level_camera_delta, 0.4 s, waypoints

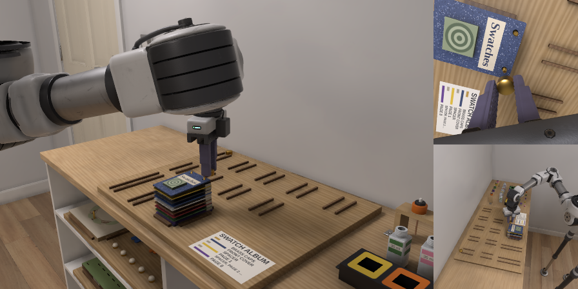R -25 323 802, 0 100 0, 36 1 93, 21. Base. Camera 448, -1 32 95, 100 2 0

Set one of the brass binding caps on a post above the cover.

R497501502500500500479 B500500500
